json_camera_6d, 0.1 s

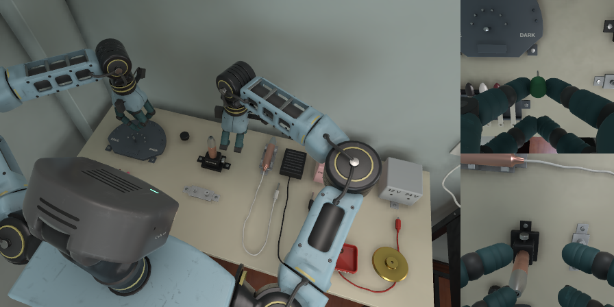R 15 -37 881, 1 55 83, -22 82 -53, 32, tips 19 -24 109, 19 24 109, -19 23 109, -19 -24 109. L -257 -88 894, 1 55 83, 95 25 -18, 8, tips 18 12 130, 19 -12 131, -19 -6 130, -19 6 130. Base. Camera 901, -2 -56 -83
{"right": {"position": [0.015, -0.037, 0.881], "rotation": [0.975, 0.179, -0.132, -0.222, 0.815, -0.534], "gripper": 0.032, "thumb": [0.019, -0.024, 0.109], "index": [0.019, 0.024, 0.109], "middle": [-0.019, 0.023, 0.109], "ring": [-0.019, -0.024, 0.109]}, "left": {"position": [-0.257, -0.088, 0.894], "rotation": [0.305, -0.794, 0.525, 0.952, 0.247, -0.179], "gripper": 0.008, "thumb": [0.018, 0.012, 0.130], "index": [0.019, -0.012, 0.131], "middle": [-0.019, -0.006, 0.130], "ring": [-0.019, 0.006, 0.130]}, "base": [0.000, 0.000, 0.000]}

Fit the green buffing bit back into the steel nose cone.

{"right": {"position": [0.082, -0.004, 0.840], "rotation": [0.942, -0.288, 0.174, 0.336, 0.778, -0.530], "gripper": 0.032, "thumb": [0.019, -0.025, 0.109], "index": [0.019, 0.024, 0.109], "middle": [-0.019, 0.024, 0.108], "ring": [-0.019, -0.024, 0.109]}, "left": {"position": [-0.185, -0.080, 0.891], "rotation": [0.305, -0.795, 0.524, 0.952, 0.244, -0.184], "gripper": 0.000, "thumb": [0.018, 0.000, 0.125], "index": [0.019, 0.007, 0.121], "middle": [-0.019, 0.012, 0.120], "ring": [-0.019, -0.012, 0.120]}, "base": [0.000, 0.000, 0.000]}
